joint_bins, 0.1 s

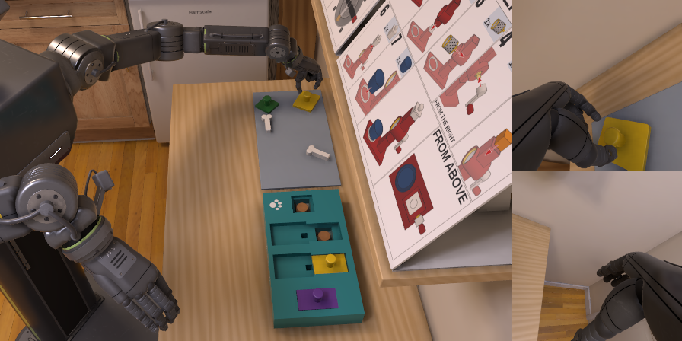R joints 140 40 -119 100 97 -68 56, 544 -164 414, 0 0 -100, 100 0 0, 81, tips 13 -10 103, 18 89 104, 3 90 105, -11 90 102, -24 88 86. L joints -7 66 17 64 50 -53 25, 395 730 64, 0 0 -100, -64 -77 0, 23, tips 13 -15 105, 13 -64 105, 5 -37 62, -8 -34 55, -18 -33 50. Torso joints 806. Base. Camera 857 -400 1093, -32 57 -76, 87 49 0

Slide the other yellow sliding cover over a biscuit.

128 128 128 128 128 128 128 255 128 128 128 128 128 128 128 128 128 128 128 128 128 128 128 131 125 124 124 126 131 127 72 128 128 128 128 128 128 128 128 128 128 128 128 128 128 128 128 128 128 128
